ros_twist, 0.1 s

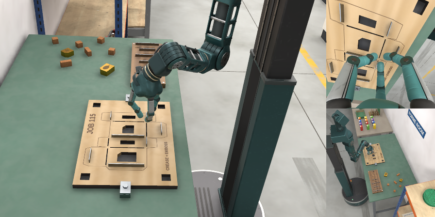R 339 197 79, 0 1 -100, -97 23 0, 17, tips 0 -17 153, 14 8 152, -15 8 153. Base. Camera 375 1215 853, -7 -80 -59, -100 4 6

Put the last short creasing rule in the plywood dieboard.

twist: {linear: {x: 0.011, y: -0.264, z: 0.000}, angular: {x: -0.02, y: 0.01, z: -1.05}}
gripper: {position: 0.017}
thumb: {thumb_x: 0.000, thumb_y: 0.000, thumb_z: 0.000}
index: {index_x: 0.000, index_y: 0.000, index_z: 0.000}
middle: {middle_x: 0.000, middle_y: 0.000, middle_z: 0.000}
cmd_vel: {linear: {x: 0.000, y: 0.000}, angular: {z: 0.00}}
